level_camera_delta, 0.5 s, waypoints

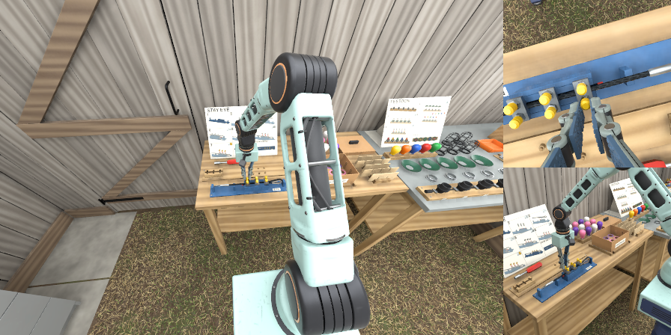R -23 633 545, -1 100 1, -100 -1 -9, 12. Base. Camera 725, 0 73 69, 100 0 0

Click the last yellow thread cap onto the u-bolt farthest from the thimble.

R500509501500500500488
